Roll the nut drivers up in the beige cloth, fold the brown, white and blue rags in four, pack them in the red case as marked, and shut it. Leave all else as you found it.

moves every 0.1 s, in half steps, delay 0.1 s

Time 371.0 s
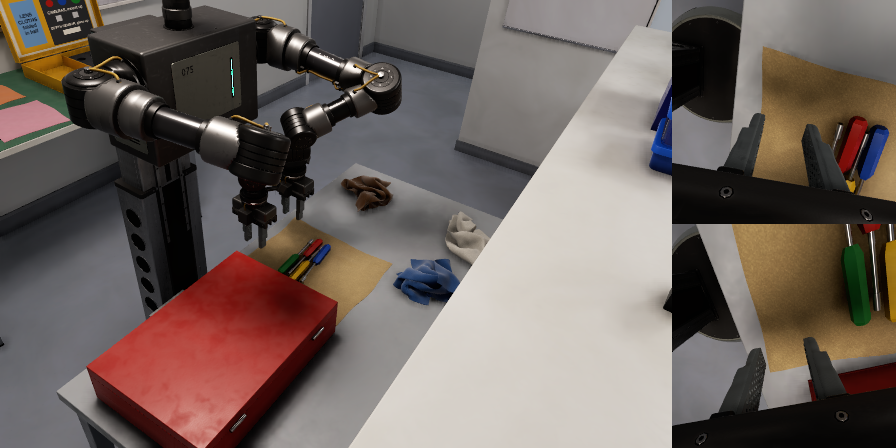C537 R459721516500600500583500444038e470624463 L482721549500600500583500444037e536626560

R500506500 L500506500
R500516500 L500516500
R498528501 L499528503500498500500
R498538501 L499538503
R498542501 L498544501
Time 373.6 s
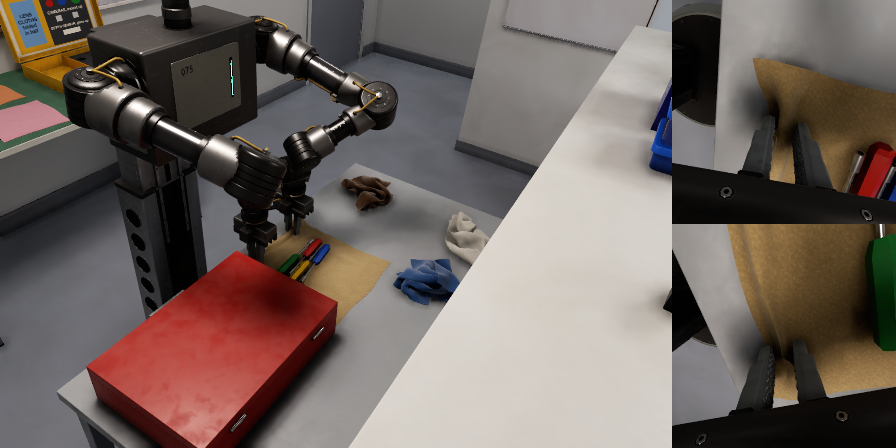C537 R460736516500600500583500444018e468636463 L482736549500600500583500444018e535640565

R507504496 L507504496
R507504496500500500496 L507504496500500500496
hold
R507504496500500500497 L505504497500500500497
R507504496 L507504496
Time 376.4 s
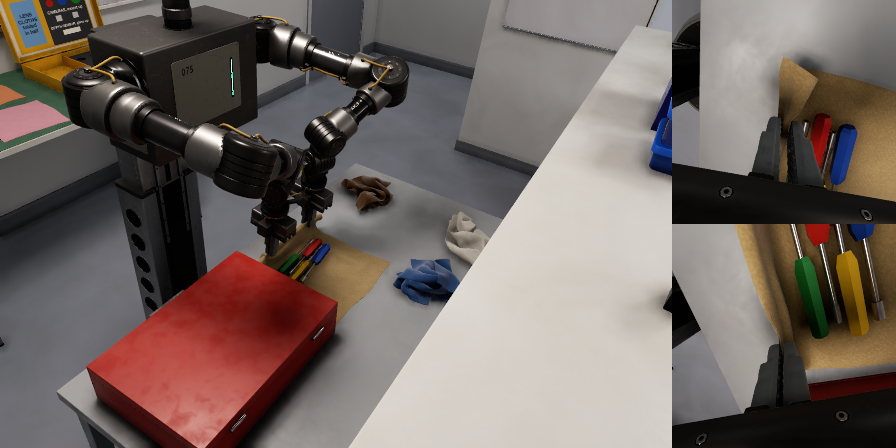C537 R470723508492600506582510444002e465624452 L493723542492599506583510445008e541626571

R518492488505500508500 L520492490505500508500
R508496495503500505500 L508496495
hold
hold
R500500500
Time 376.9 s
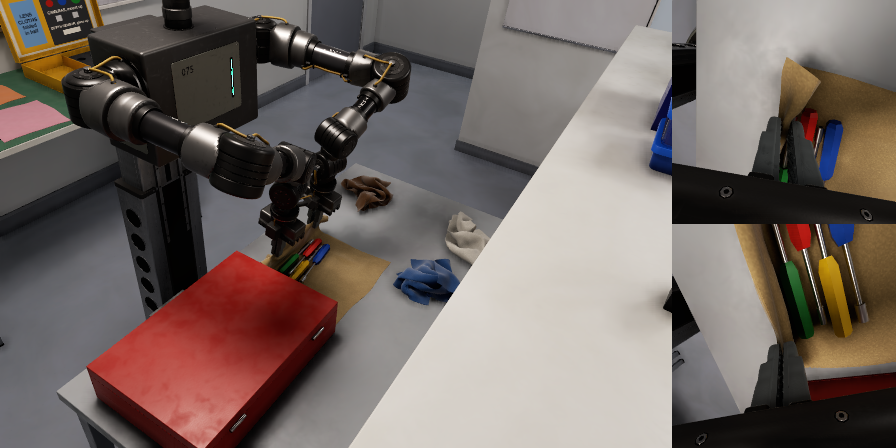C537 R474721506486599510582517445002e464622450 L497721539486599509582517445008e542624572

hold
hold
hold
L500500500
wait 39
R507502496504500507500 L507502496504500507500
R515502490509500513500e498498497 L513502491509500513500
R523504485511500517500 L522504486511500517500
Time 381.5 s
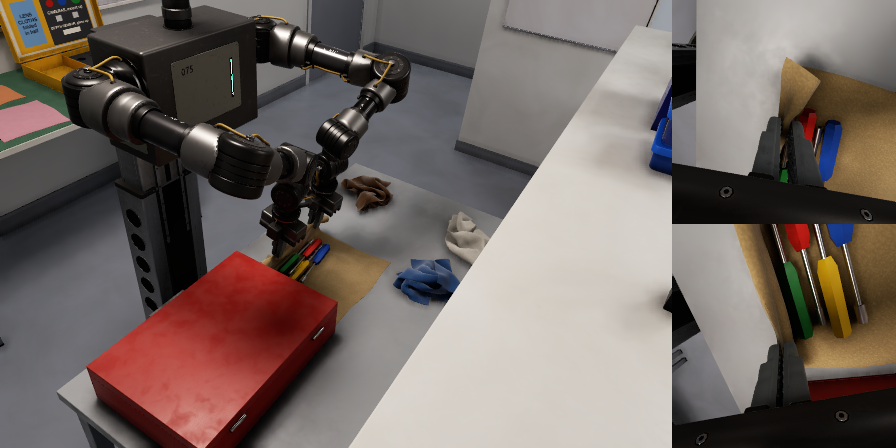C537 R475721505483598511581520445002e464622450 L497721539483598511581520445008e542624573

R528506481511500517500 L525506484512500518500
R530508480512500518500 L527508482511500517500
R530508480511500517500 L526508481511502517500
R529510479511498517500 L527510482511500517500
R527514480511498517500 L527512482513500516500
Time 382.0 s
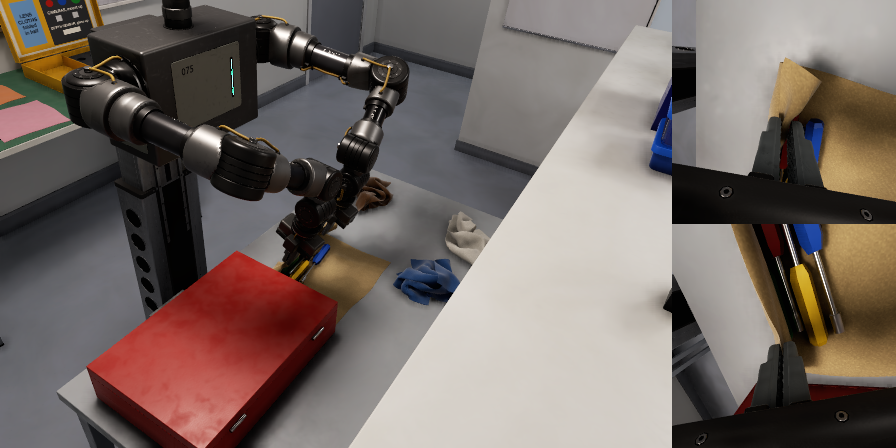C537 R482723501470593520577536447002e465624451 L503723535470593520577536448008e541625570

R527516480512500518500 L527516482513500516500
R527518482512500518500 L525518484511500517500
R523514485511500517500 L520514487512500518500
R517510489510500515500 L513510491511500517500
R508506495507500510500
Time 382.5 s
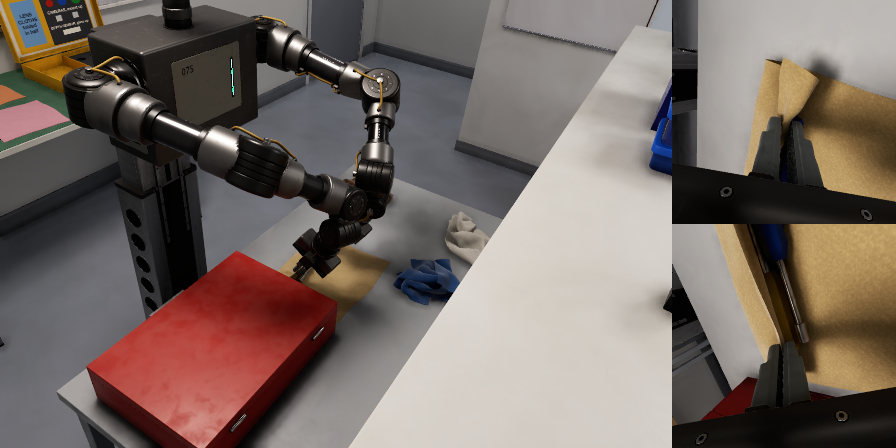C537 R489727496455584530570554453002e469629462 L510727530455584531569555453008e535630560

L502502499
hold
hold
hold
hold
hold
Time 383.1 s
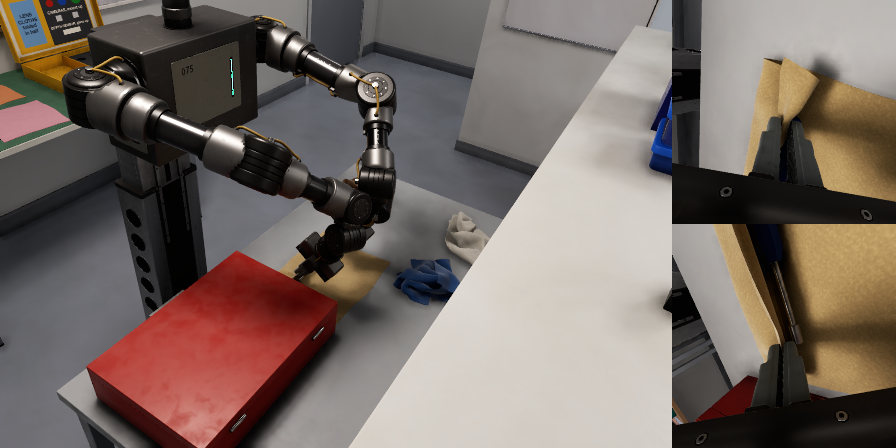C537 R490727496452582532568557455002e471631467 L510727530453582532568557454008e533631556

hold
L500500500501500502500
hold
hold
hold
hold
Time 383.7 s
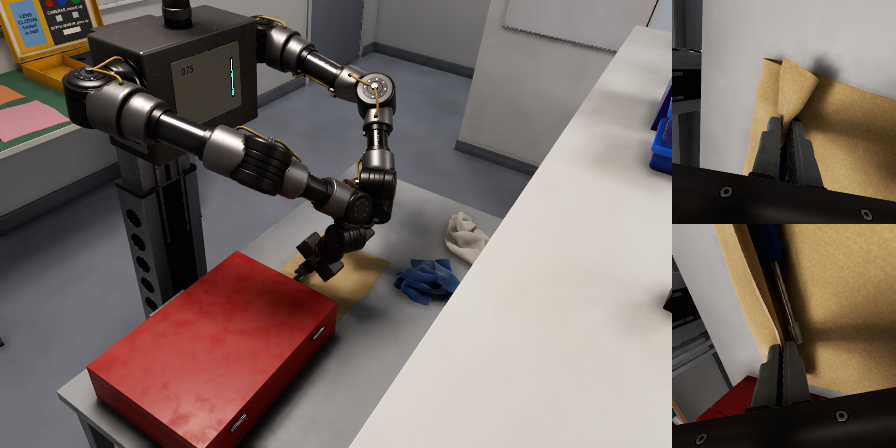C537 R490727496452582532568557454002e471631467 L510727530452582532568558454008e532631556

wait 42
R502500499 L502500499
R505500497 L503500498
R507500496 L507500496
R508500495 L507502493
R507500496500502500500 L507502493
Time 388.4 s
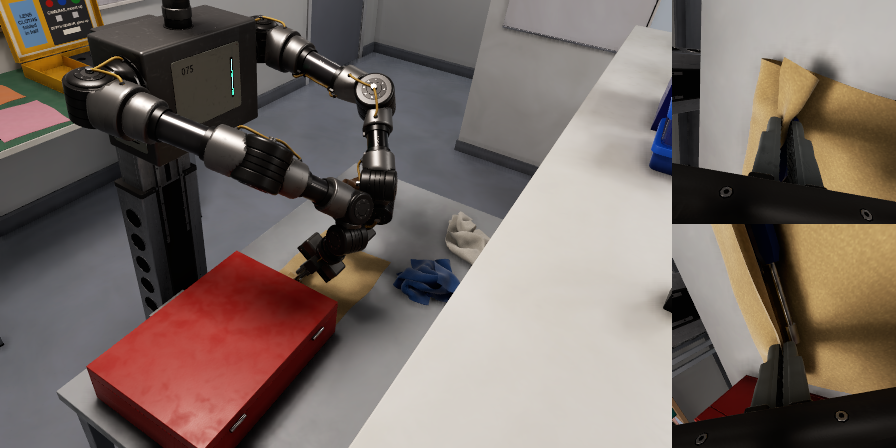C537 R491727495452582532568557454002e471632468 L511727529452582532568558454008e532631555

R505500497
L502500499
hold
hold
hold
R501500497500500500510 L502498499502500499505
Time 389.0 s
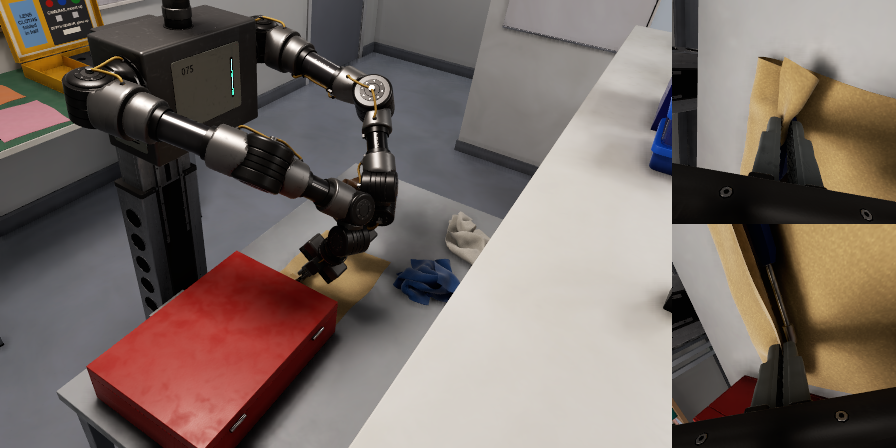C537 R492727494453582532568557454002e471632469 L512728528452582532568558454008e531632554

R501498497500500500518 L502496499502500499512
R502496499 L503494498
R502494499500498500510 L503494498500500500510
R502496499
R502496499500500500510 L503496501499500498510
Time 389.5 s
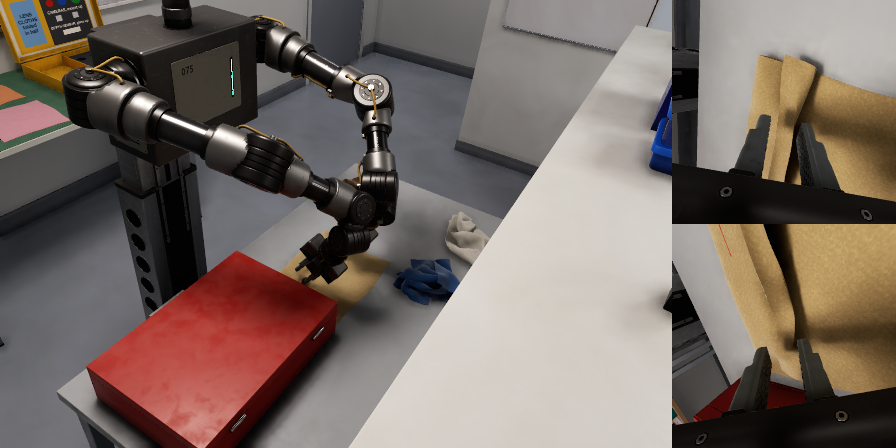C537 R492727494452582532568557454030e471632469 L513727528452582533568558455030e530631553

R502496499 L502496499
hold
hold
hold
hold
R500500500
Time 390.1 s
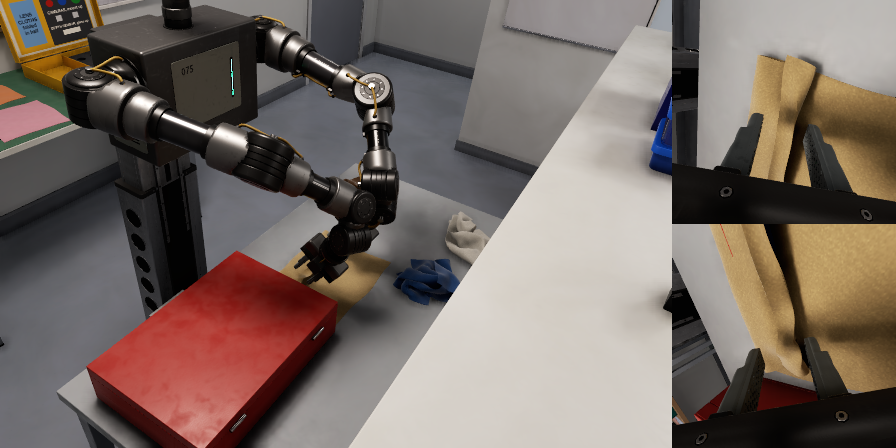C537 R492726494452582532568557454040e471631469 L513726528453582533568557454040e531630553

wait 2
R500500500495498492503 L501498502496500493503e513484516
R500498500487498484505 L503498501488500486504
R502496499487500480500 L502496499485500481500
R500496500486500478507 L499496498484500479503
R498496501486500478500 L499496498486500478500
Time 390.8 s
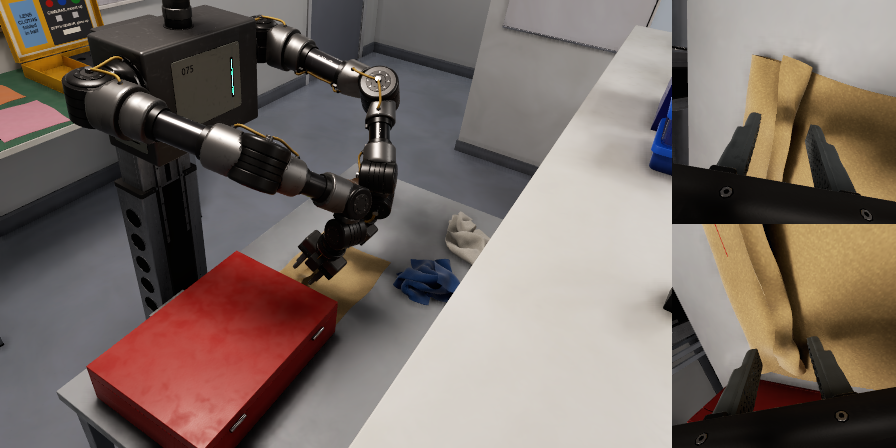C537 R492726493460588526573548451045e469628462 L514726528460587527573549451044e535627559

R498496501487500480500 L500496500487500480503
R500496500487500480500 L500498500485500481500
R499498503487500480500 L500500500485500481500
R497500502487500480500e493484483 L498502501485500481500
R497504502487500480503 L497504502487500480500
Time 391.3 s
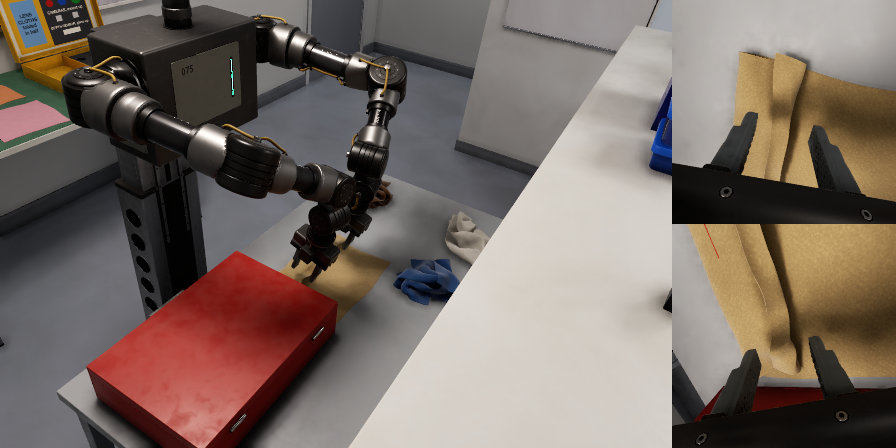C537 R492725494477596515580528447048e466624454 L514725528476596516579528446050e539624567

R497506499487500480500 L497506502487500480500
R497510502487500480500 L497508502486500478500
R498510501487500480500 L498510501487500480500
R498512501487500480500 L498512501488500482500
R500512500491500487500 L500512500492500488500
